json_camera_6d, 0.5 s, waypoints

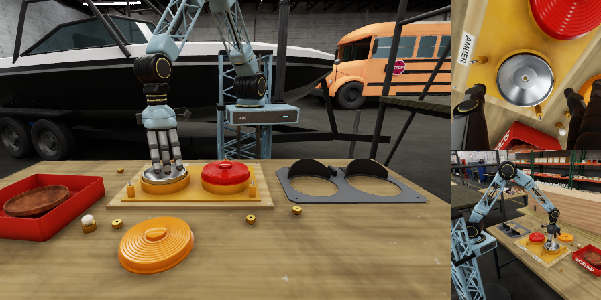R -202 29 733, 2 96 29, 37 26 -89, 152, tips 0 -93 176, 30 124 157, 0 90 178, -30 125 157. Base. Camera 341, -1 -95 -31
{"arm": {"position": [-0.202, 0.029, 0.733], "rotation": [0.927, -0.128, 0.352, 0.374, 0.262, -0.889], "gripper": 0.152, "thumb": [0.000, -0.093, 0.176], "index": [0.030, 0.124, 0.157], "middle": [0.000, 0.090, 0.178], "ring": [-0.030, 0.125, 0.157]}, "base": [0.000, 0.000, 0.000]}

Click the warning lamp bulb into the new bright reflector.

{"arm": {"position": [-0.221, 0.038, 0.704], "rotation": [0.937, -0.117, 0.330, 0.350, 0.272, -0.896], "gripper": 0.127, "thumb": [0.000, -0.075, 0.175], "index": [0.030, 0.125, 0.157], "middle": [0.000, 0.072, 0.178], "ring": [-0.030, 0.125, 0.157]}, "base": [0.000, 0.000, 0.000]}
